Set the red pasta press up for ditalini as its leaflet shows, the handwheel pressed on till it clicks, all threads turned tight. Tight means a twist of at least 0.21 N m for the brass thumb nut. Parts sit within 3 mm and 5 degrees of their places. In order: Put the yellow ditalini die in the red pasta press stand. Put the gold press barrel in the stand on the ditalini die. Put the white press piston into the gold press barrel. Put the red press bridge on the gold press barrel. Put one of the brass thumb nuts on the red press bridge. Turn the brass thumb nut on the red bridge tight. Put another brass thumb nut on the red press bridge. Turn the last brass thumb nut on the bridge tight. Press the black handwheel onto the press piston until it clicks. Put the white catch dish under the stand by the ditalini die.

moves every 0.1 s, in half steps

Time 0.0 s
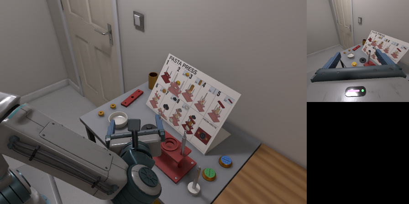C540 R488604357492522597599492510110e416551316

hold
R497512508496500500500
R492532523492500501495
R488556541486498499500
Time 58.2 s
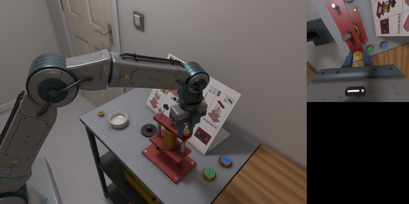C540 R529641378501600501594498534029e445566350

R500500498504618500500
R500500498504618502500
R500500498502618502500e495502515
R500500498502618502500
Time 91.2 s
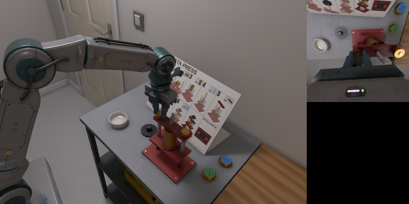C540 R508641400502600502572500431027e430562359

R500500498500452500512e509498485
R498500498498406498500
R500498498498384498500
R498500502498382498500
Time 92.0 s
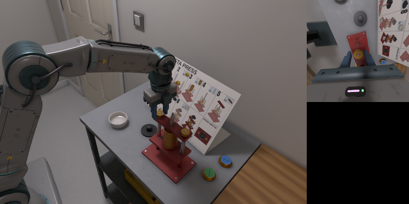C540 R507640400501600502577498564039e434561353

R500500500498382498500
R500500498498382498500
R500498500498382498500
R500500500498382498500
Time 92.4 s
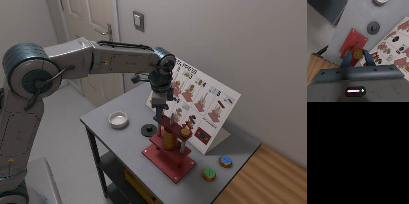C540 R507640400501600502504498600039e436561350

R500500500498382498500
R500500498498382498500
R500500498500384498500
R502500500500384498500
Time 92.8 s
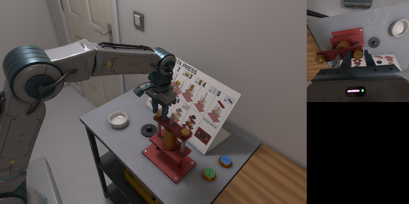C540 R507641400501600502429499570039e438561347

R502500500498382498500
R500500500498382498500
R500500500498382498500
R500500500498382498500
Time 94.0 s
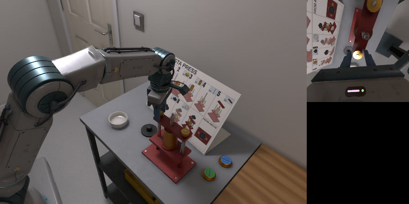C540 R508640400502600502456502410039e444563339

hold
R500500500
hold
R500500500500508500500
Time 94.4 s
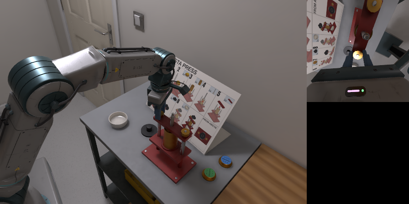C540 R508641400502600502456502410029e445563339

R500500498500546502500
R500500498502590502490
R500500498502614502500
R500500498502618502500
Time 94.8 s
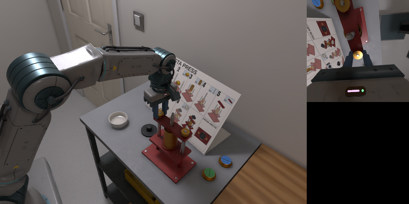C540 R508641400501600501412502453029e443562341

R500500498502618502500
R500500498502618502500
R500500498502618502500
R500500498502618502500
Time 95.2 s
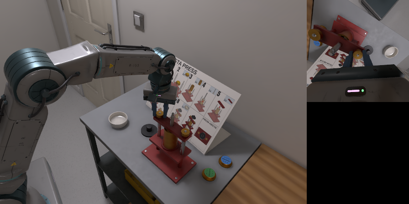C540 R507641400501600502403501524029e440561345

R500500498502618502500
R500500498502618502500
R500500498502618504500
R500500498502618504500
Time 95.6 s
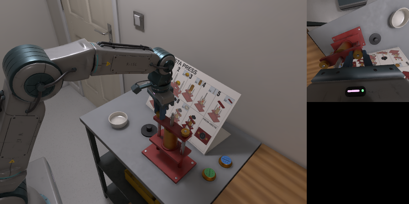C540 R507641400502600501462499593029e437561348

R500500498502618504500
R500500498502618502500
R500500498504618502500
R500500498504618502500
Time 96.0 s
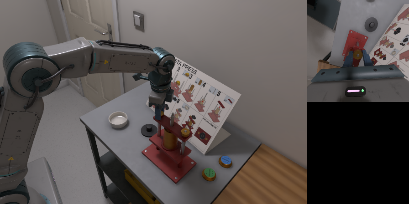C540 R507641400502600501543498590029e435561351

R500500498504618504500
R500498498502618504500
R500498498502618502500
R500498498502618502500
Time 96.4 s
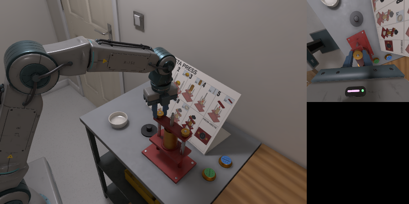C540 R507641400501600502596498528029e433561354

R500498498502618502500
R500498498502618502500
R500500498500618502500
R500500498500610502500
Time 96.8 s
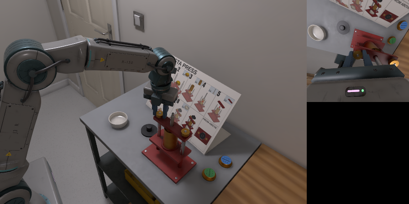C540 R508641400502600502585499448028e431562358

R500498498500570502500
R500498498500528502500
hold
hold
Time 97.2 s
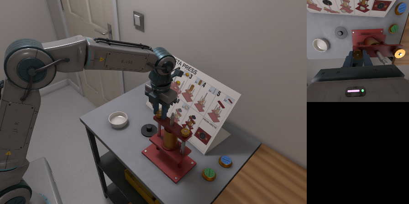C540 R508641400502600502572500431028e430562359

R500498498500454500511
R498498498500408498500
R498498498498384498500
R498500500498382498500
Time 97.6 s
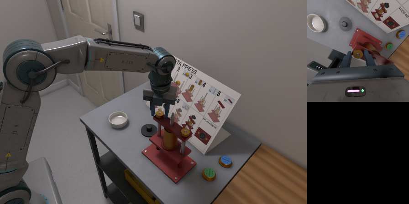C540 R507641400501600502599499486039e431561357

R500502500498382498500e516498478
R500500500500382498500
R500500498500382498500
R500500500498382498500
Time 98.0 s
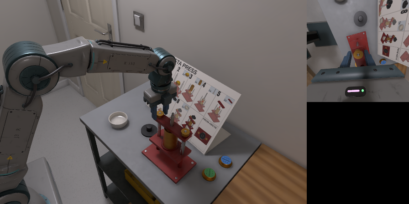C540 R507641400501600502577498564039e434561353

R500500500498382498500
R500500500498382498500
R500500498498382498500
R500500500498382498500
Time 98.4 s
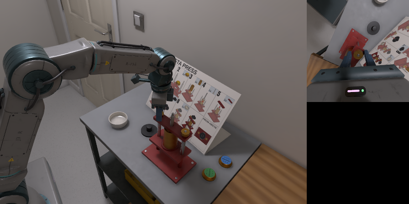C540 R507641400501600501504499600039e436561350

R500500500500382498500
R500500500500382498500
R500498498498382498500
R502500500498382496500
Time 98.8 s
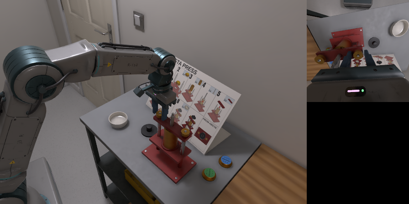C540 R507641400501600502428500570039e438561347

R502500500498384498500
R500500500498384498500
R500500500498382498500
R500500500498382498500
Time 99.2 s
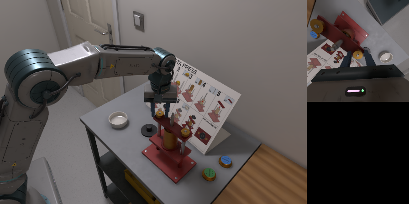C540 R507641400501600502400501494039e440562344

R500500500498382498500
R500500500498390498500
R500500500500428498500
hold
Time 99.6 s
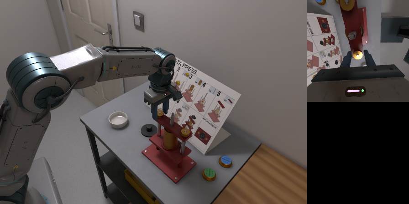C540 R508641400502600502423502436039e443562341

R500500500500496500500
R500500500500500500483
hold
hold
hold
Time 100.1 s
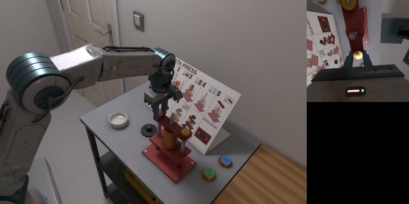C540 R508641400502600502423502436027e443562341

R500500498500508500493
R500500498500544500504
R500500498502584502500
R500500498502606502500
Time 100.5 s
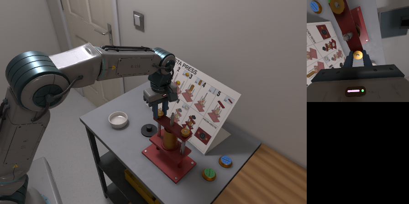C540 R508641400502600502408502461027e442562342

R500500498502612502500
R500500498502612502500
R500500498502612502500
R500500498502610502500
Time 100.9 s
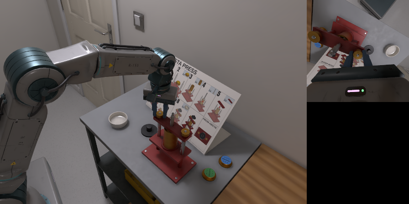C540 R507641400502600502407501538027e439561346

R500500498502610504500
R500500498502612504500
R500500498502612504500
R500500498502612502500
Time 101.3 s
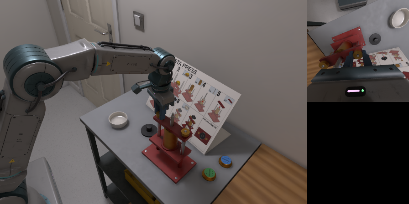C540 R507641400502600501461499592027e437561349

R500498498502612502500
R500498498502612504500e495500507
R500498498504610504500
R500498498504610502500
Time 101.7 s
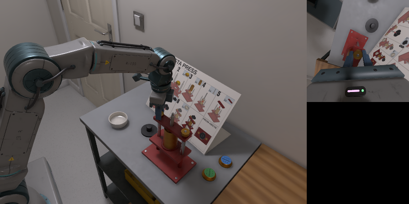C540 R507641400501600501529499596027e435561351

R500498498502612502500
R500498498502612502500
R500498498502612502500
R500498498502610502500
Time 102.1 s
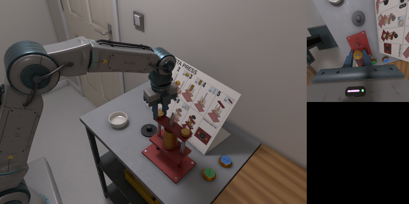C540 R507641400501600501592498538027e433561354

R500498498502612502500
R500498498502612502500
R500500500502606502500
R500500500502570500490
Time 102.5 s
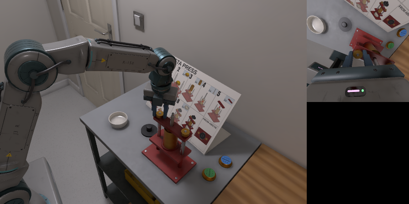C540 R507641400501600502593500464030e432562357

R500500500500530500490
R500500500500506500490
hold
hold
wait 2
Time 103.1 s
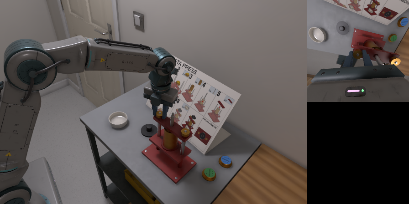C540 R507641400501600502588500452028e431562357

R502500500500528500500
R502500500500552500500
R502500500500544500500
R500500498500518500504
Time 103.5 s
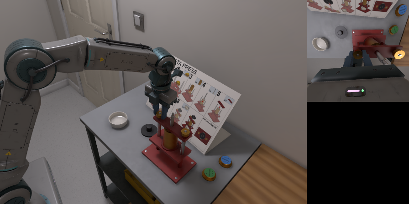C540 R508641400502600502574500432027e430562359

hold
hold
hold
hold
R500500498500502500513
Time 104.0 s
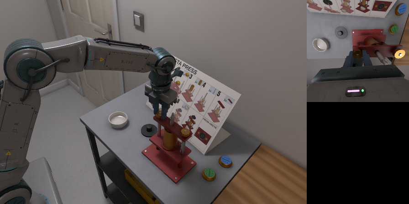C540 R507641400502600502573500432039e430562359

hold
hold
hold
R500486500
R498460500
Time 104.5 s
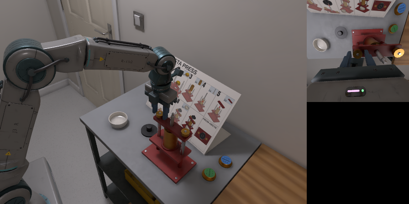C540 R508639400502600502573500431040e430562358

R495442511508502495500
R489442529516504484500
R483460550524506475500
R475486569527506471500
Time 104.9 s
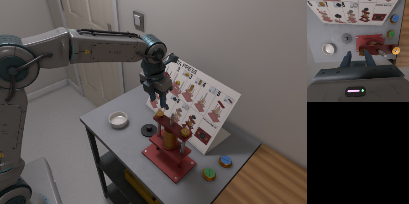C540 R505629407514598514570500429040e424558354

R474520577529504471500
R472550579529504473500
R473576571526504475504
R475594555522504476500e482504522
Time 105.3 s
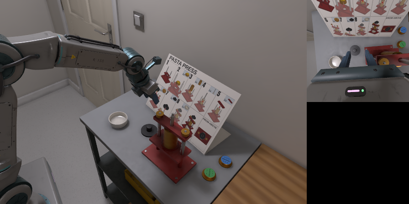C540 R500641422532590531568500427044e417555352

R480608536520504478500e488510537
R484612524518504482500e498516544
R489612511514504484503e522520540
R492608505513502485500
